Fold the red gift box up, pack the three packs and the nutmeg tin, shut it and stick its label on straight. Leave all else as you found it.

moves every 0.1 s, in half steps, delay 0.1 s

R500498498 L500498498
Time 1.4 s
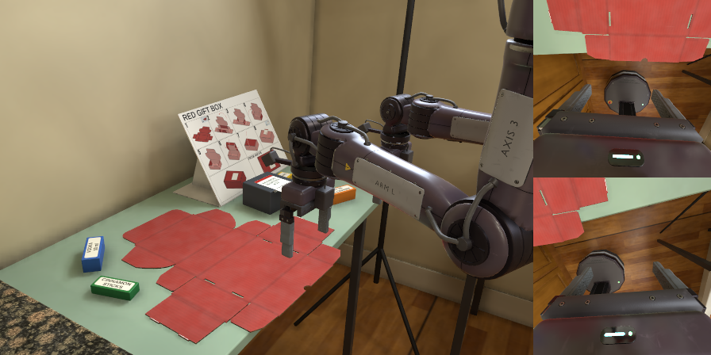C523 R577625518500600500563500578110e640568453 L520618447500600500563500578110e567568370

L500498502
L495492513503504505500
L487482534510510512500
L476470559516516521500
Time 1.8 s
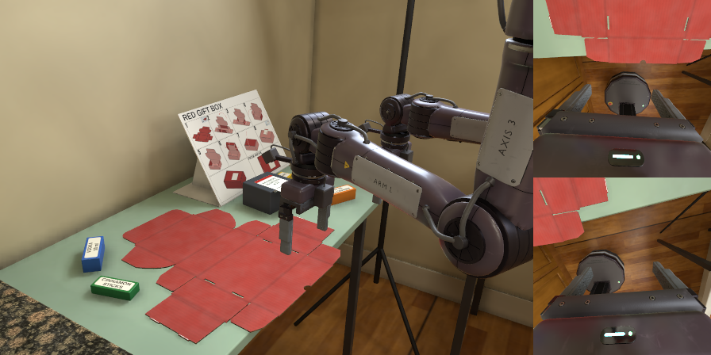C523 R577625518500600500563500578110e640568453 L519617450498600502565500576110e566568370

L474458581521524527500
L477448599525532531500
L484436615530538536500e435486520
L499428624534544537500e427480521
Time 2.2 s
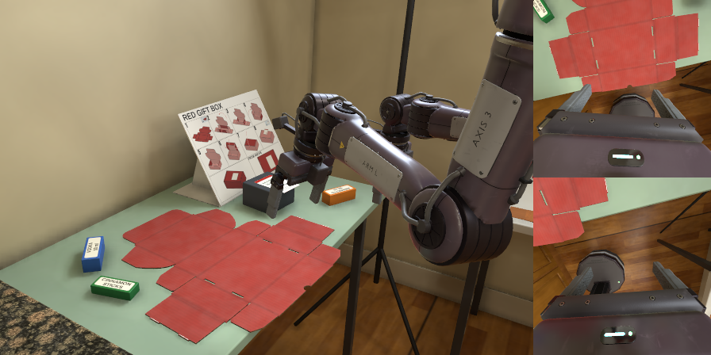C523 R577625518500600500563500578110e640568453 L514607470479595521579504562110e558567373

L519424626534550535500e422474524
L538428617532556533500e420466523
L556442600529562530500e419458521
L568462578522566525500e417452519
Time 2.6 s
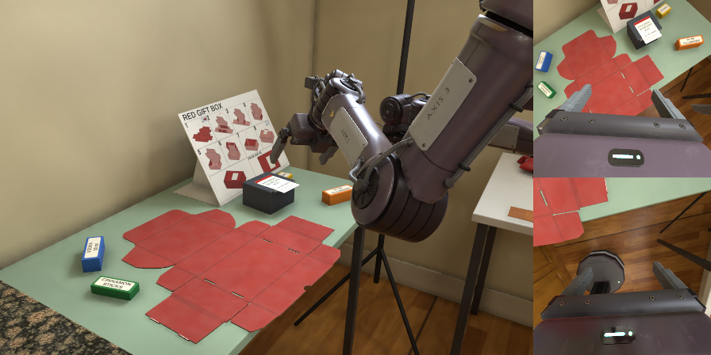C523 R577625518500600500563500578110e640568453 L519592497470579553594516529110e540561378

L570486548512568521500e417444517
L564508514501566515500e420438513
L550528483492560511500e425432510
L529546455482554507500e429426507
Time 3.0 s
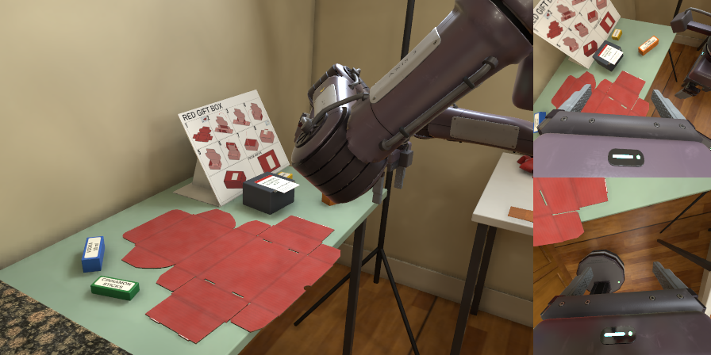C523 R577625518500600500563500578110e640568453 L534591505490572568594529482110e523549381

L507556430473548501500e436424502
L487556410468538498500e445426500
L469550398466528497500e454430495
L457542394464520497500e462434495
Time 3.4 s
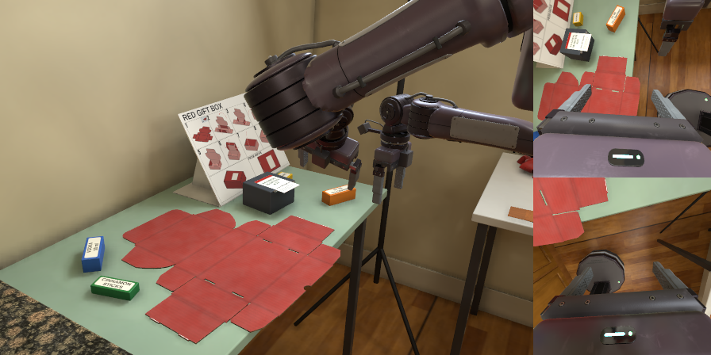C523 R577625518500600500563500578110e641568453 L534603490509585553582523448110e509533381

L453532397464512497500e470440496
L453522405468506496500e476448495
L459512417473504495500e481456492
L468506435478502496500e488470498
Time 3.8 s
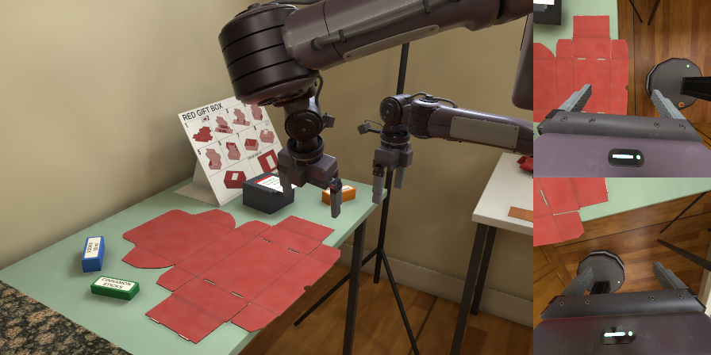C523 R577625518500600500563500578110e640568453 L523609469515594529578507438110e501520379

L476502455486500499500e492478500
L488500475492498500500
L498500489
hold
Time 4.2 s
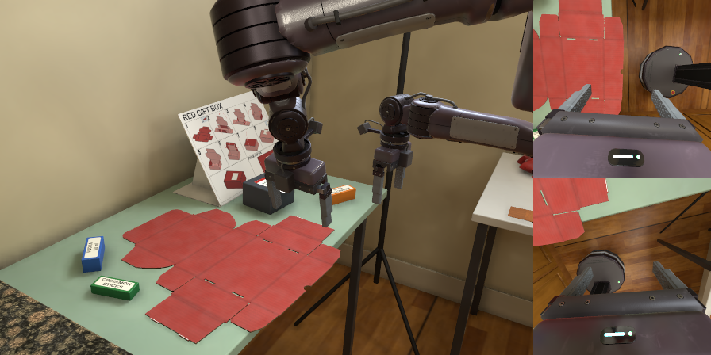C523 R577625518500600500563500578110e641568453 L518610460516597520578500437110e499515378

L502498498
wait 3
L502498498
hold
hold
L502498498
R496496499502500500500
R483492505506498503500
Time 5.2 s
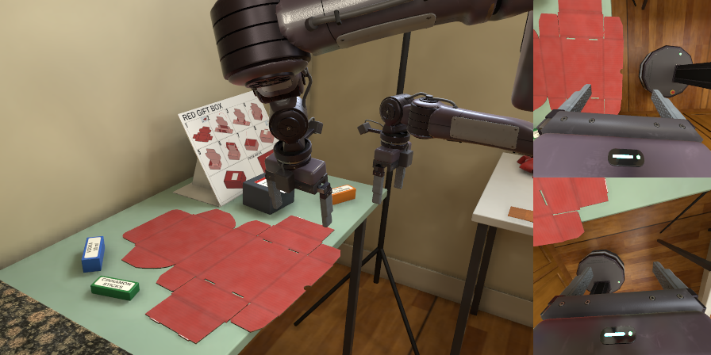C523 R577625518500600500563500578110e641568453 L519610460516597520578500437110e499515378

R464486509509494506500
R445478512513492507500
R426470514517492509500
R412464514520490512500
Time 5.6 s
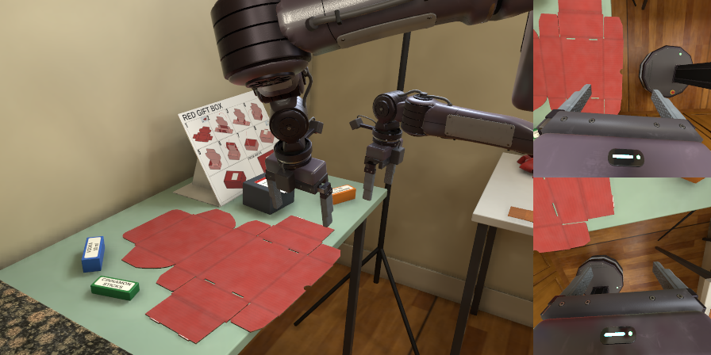C523 R569622520497600506560497580110e639568457 L519610460516597520578500437110e499515378

R398458509524486515500e479492547
R389452503527484519500e478488553
R385448494526482521500e473486556
R381448483524478523500e470482559
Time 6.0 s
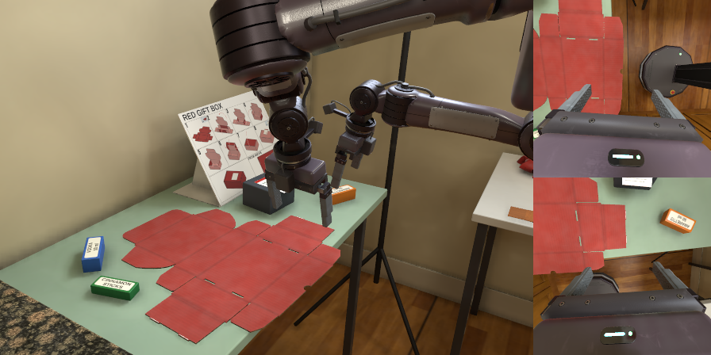C523 R547613523485596523553488584110e635567466 L519610460516597520578500437110e499515378

R385452474522476523500e468476563
R393458465520476522500e469472565
R402466457518476522500e471466568
R414472449512474523500e471460568
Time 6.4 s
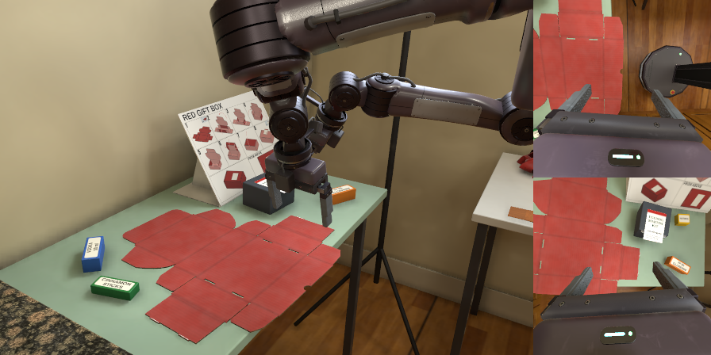C523 R521603518465587535541480589110e629562481 L519610460516597520578500437110e499515378

R429480444502474523500e470454570
R447488445494478519500e471448568
R469498449486482511500e472444562
R494508458479486504500e475442556
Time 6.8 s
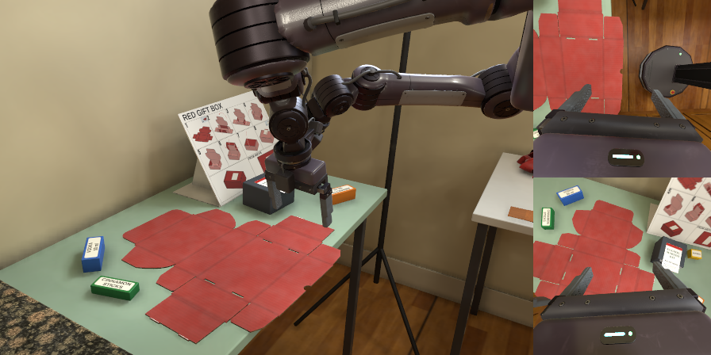C523 R505599507446578531528482594110e624552496 L519610460516597520578500437110e499515378

R517520473476492495500e480442553
R541530490476498487500e482440550
R560532505476506479500e487438544
R573532520476512475500e489440539
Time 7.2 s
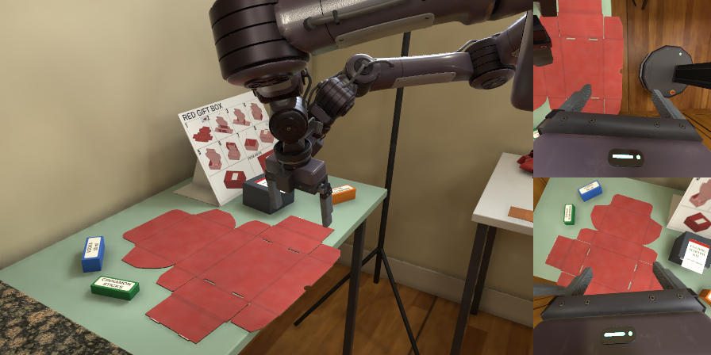C523 R507604501447583515522497598110e621539508 L519610460516597520578500437110e499515377

R583530532479518472500e491442535
R592524540484524468500e494448529
R591514544486526469500e495452524
R587508545489528471500e496456520
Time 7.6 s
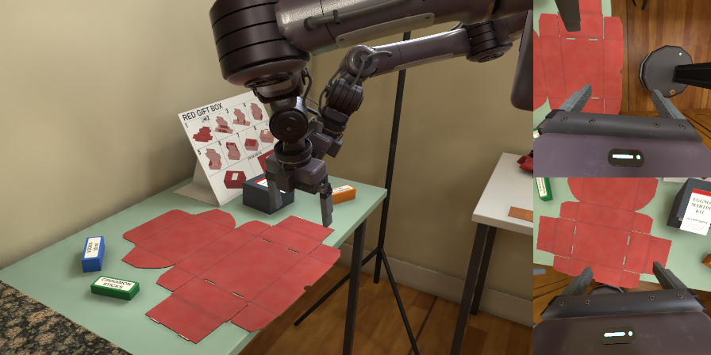C523 R525610508466594507535506593110e621527516 L519610460516597520578500437110e499515377

R581504544493528474500e497462516
R572500536494526477500e498468512
R559496530496522481500e497474507
R544494523497516485500e495484503
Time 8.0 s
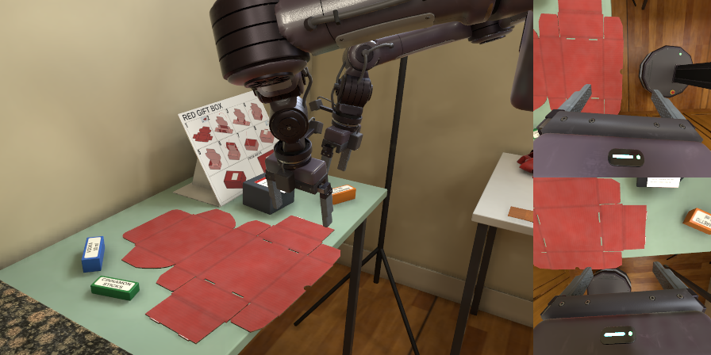C523 R542612517486599505555503583110e622518521 L519610460516597520578500437110e499515377

R530494514498512489500e494490501
R517496505e494494501
hold
hold
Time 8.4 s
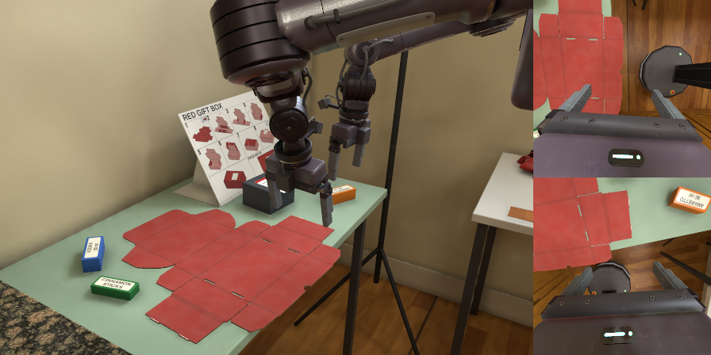C523 R549611521495600504563500578110e622515522 L519610460516597520578500437110e499515378

hold
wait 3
R503498494
hold
hold
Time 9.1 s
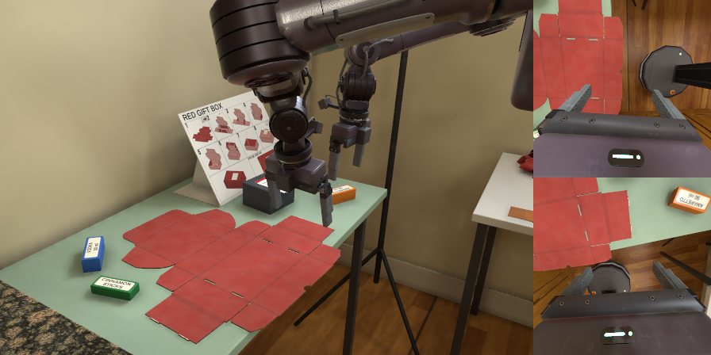C523 R550611521495600504563500578110e623515522 L519610460516597520578500437110e499515377

hold
B501500500
B506500501
B513500502
L498500500 B521500503
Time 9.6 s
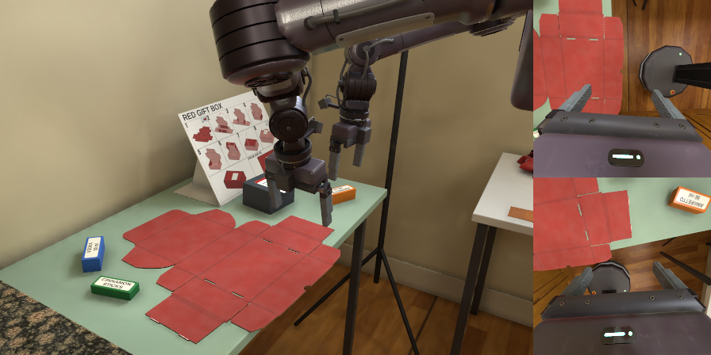C523 R549611521494600504563500578110e622515522 L518609461516597520578500437110e498515378

B528501504
B533501505
B537501506
B541501507
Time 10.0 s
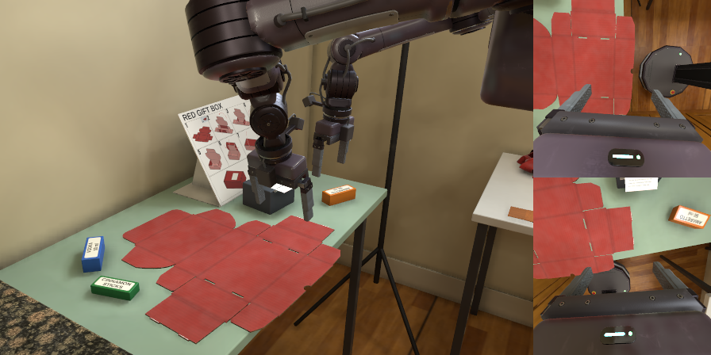C523 R538611528495600504562500579110e611515529 L508610467516597520579500438110e490515384

B543501507
B542501506
B541501506
B539501506
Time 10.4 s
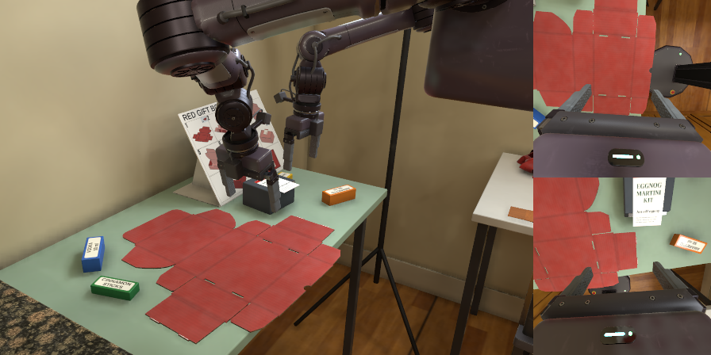C523 R521611537495600504560500580110e594515541 L492610476515597521580500440110e475515392

B535500506
B530500505
B524501503
B517501502
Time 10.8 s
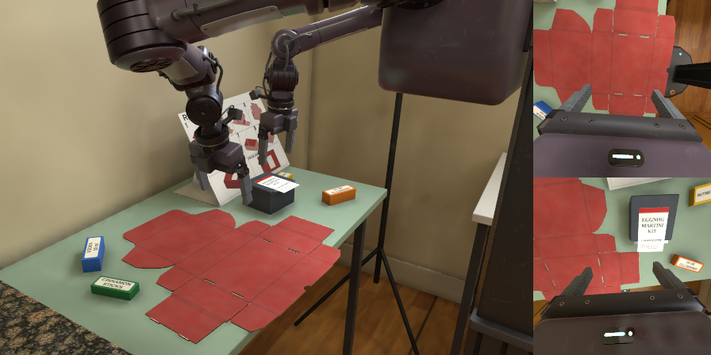C523 R506611545495600504559500581110e579515550 L478610483515597521581500441110e463515399

B510500501
hold
hold
hold
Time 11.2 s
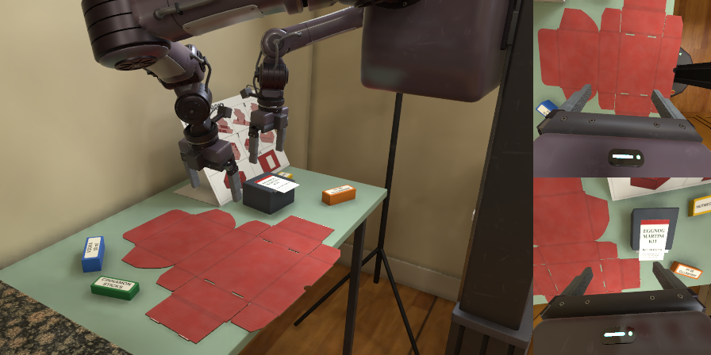C523 R501611548495600504558500581110e574515553 L473610486515597521581500442110e459515401

hold
hold
hold
R500506498e494508497 L500506498e501508504
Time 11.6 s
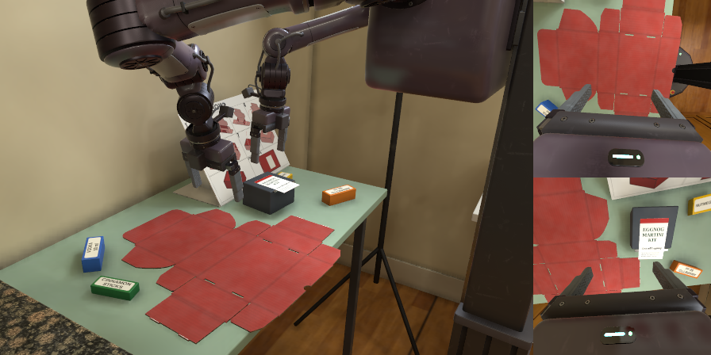C523 R502611548494600504558500581110e574515553 L474610486515597521581500442110e459515402

R503516496e494520497 L503518496e501520504
R505532497e494534497 L503532496e501534504
R502544498e493544497 L502544498e503542507
R502546500e493544497 L502546498e501544506
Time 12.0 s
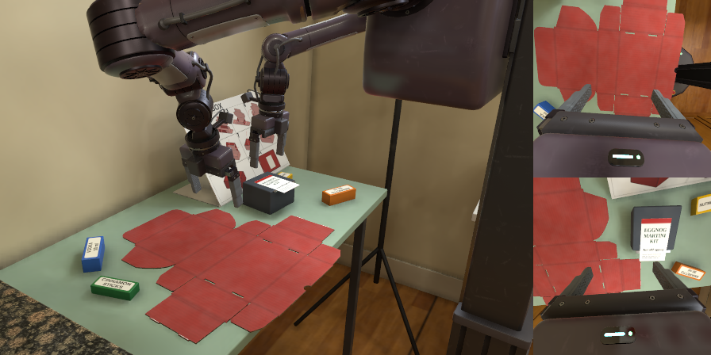C523 R502615548494600504558500581110e574519553 L474614485515597521581500442110e459519402

R500542498e493542497 L500542498e501542504
R500536498e494540497 L500536498e501540504
R501534496e494538497 L500534498e501538504
R503534496e494538499 L502534498e501538506
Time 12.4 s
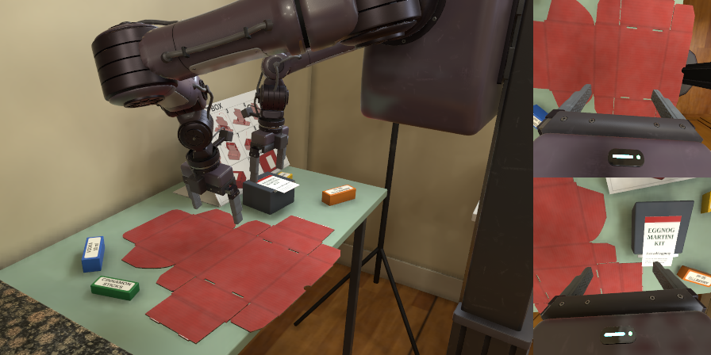C523 R501625548494600504558500581110e574528552 L474624486515597521581500442110e459528402

R502536498e494540499 L502538498e501540506
R502536500e494542499 L502536498e499540504
R502526498e496536499 L500526498e498536502
R500510498e496520499
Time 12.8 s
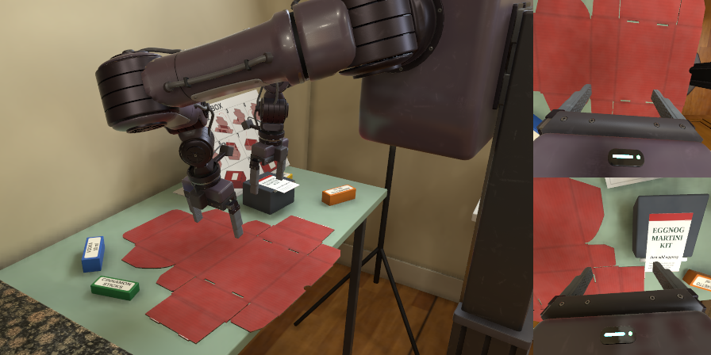C523 R502634548494600504558500581110e574537552 L474632486515597521581500442110e459537402

hold
L502498498
hold
hold
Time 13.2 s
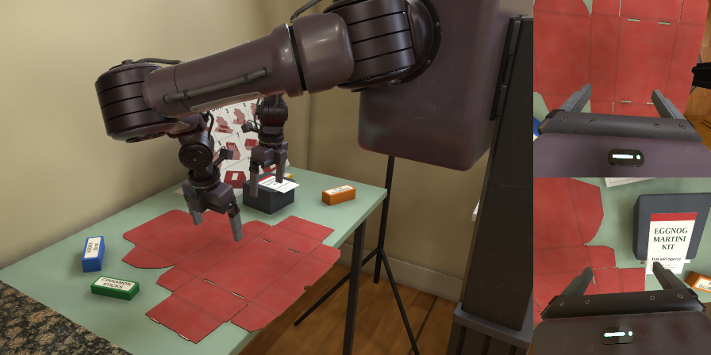C523 R501635548494600504558500581110e574539553 L474634486515597521581500442110e459539402

R502504498500500500460 L500504498500500500470
R502506498500500500460 L502510498
R503510496500500500460 L503520496
R503516496 L503528494
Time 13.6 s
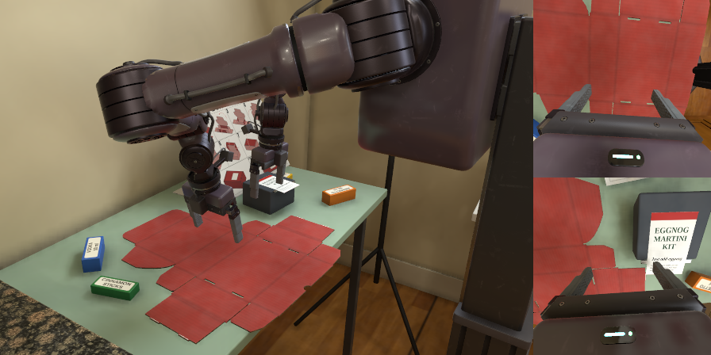C523 R502636548495600504558500581110e574540553 L474635486515597521581500442110e459540402

R505524497 L503540494
R505530497500500500460 L503550494
R504536499500500500460 L505554495
R501544494500500502460 L505552497
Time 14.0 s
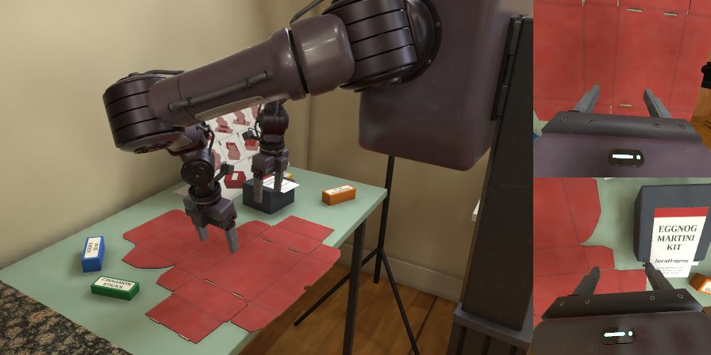C523 R503641548495600504558499581077e574542552 L474644485515597521581500442080e461544403

R500564490498500502460 L500548498
R502582488491498502460 L496542501
R493506503498500500505 L495498507
R494504501498500500500 B500500500
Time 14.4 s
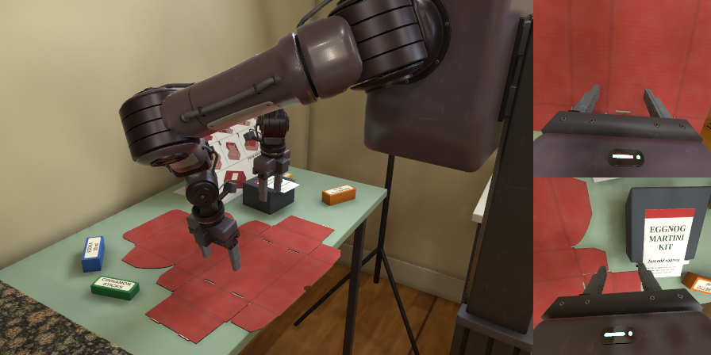C523 R504641551498599512559492580051e571542550 L476654484515597521581500442080e464549406

hold
R504506499
L507494497
R513504509
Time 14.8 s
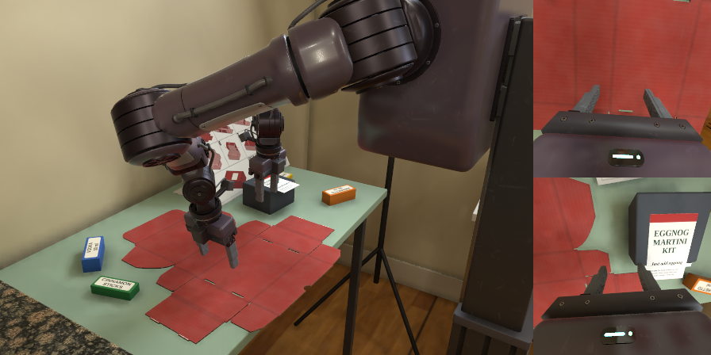C523 R501641549499599512559491580063e570542550 L474652484515597521581500442080e463548404

hold
hold
hold
hold
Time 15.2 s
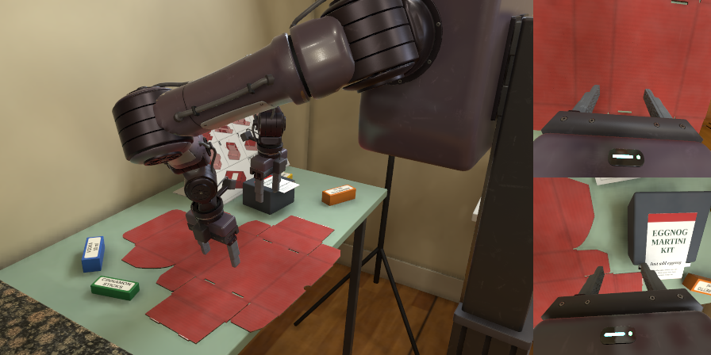C523 R502641550498599511559492580067e571542550 L475651485515597521581500442080e463548405

R508498500495500503500 L502500500
R507490495491498504460 L502502500
R503490484489498506460 L504504501
R497490475491498506460 L504506501
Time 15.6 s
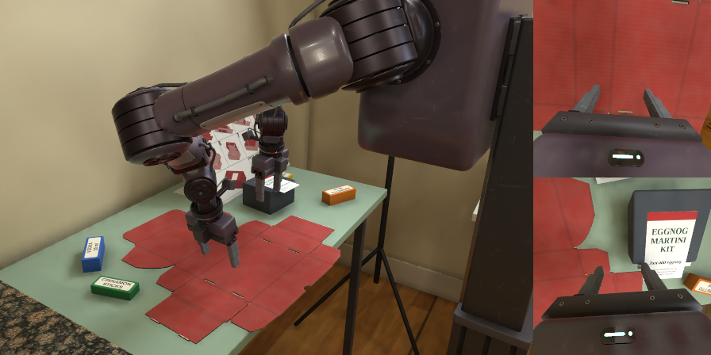C523 R503641550496600508559496581069e573542551 L475652485515597521581500442080e463548405

R495494475495500503500 L504510499
R494498478 L502512498
R495502485500500500460 L502514500
R497504493500500500461 L502512500
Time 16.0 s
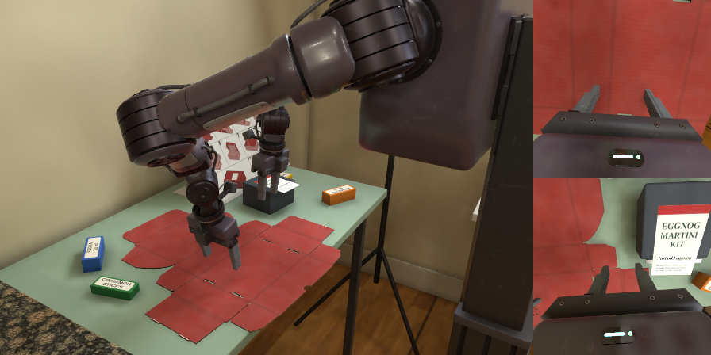C523 R502640545493600504558501581040e575542552 L475654485515597521581500442080e463549406

R500508498 L502510498
R502514498 L502510498
R502522500 L500512498
R504532503 L500512498
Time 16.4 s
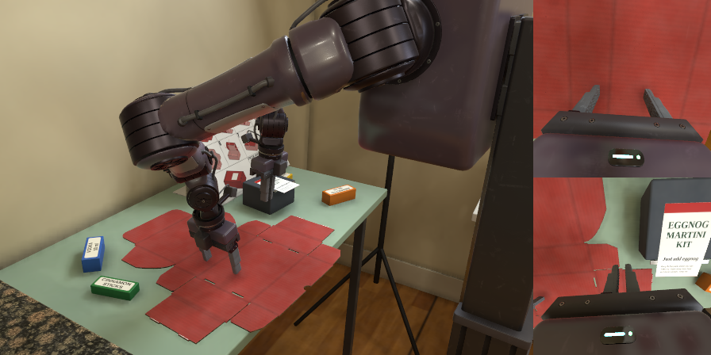C523 R501642544494600504558501581004e574544551 L476657485515597521581500442080e464551406

R510544510 L502510498
R517550518 L502510498
R515548515 L502514498
R509540508e490512490 L502518498
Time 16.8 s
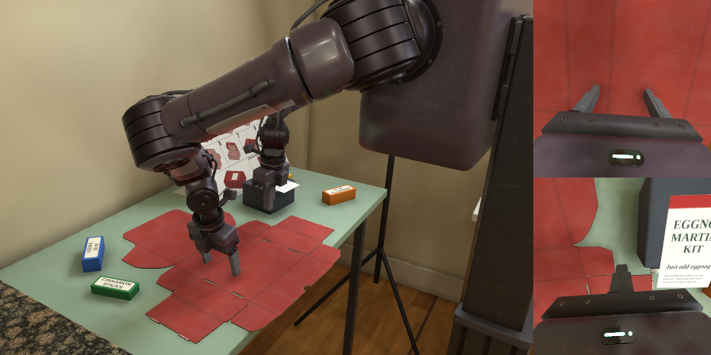C523 R503651547494600504558501581000e573547549 L475658485515597521581500442080e465551407

R500528500 L502520498
R496518497 L502522498
hold
hold
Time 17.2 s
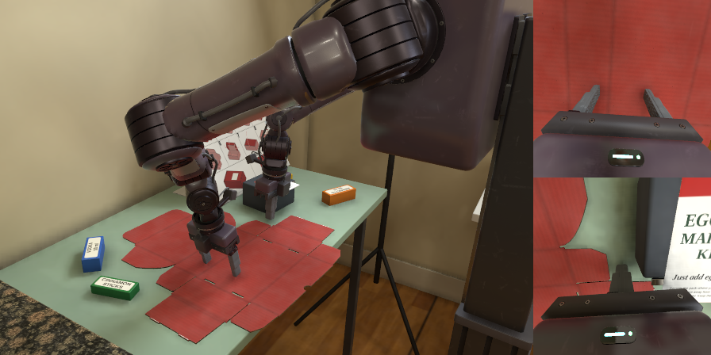C523 R504658547493600504558501581000e572550547 L475658485515597521581500442080e465551408

hold
hold
hold
R497500504
hold
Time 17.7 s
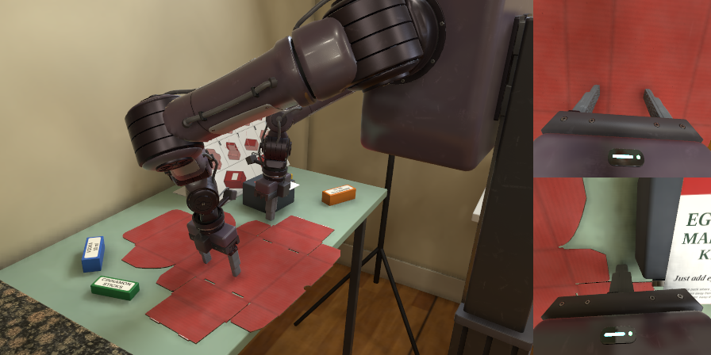C523 R504658548493600504558501581000e572550547 L475658485515597521581500442080e465551408

hold
hold
R498494500
R494488499
R490488498
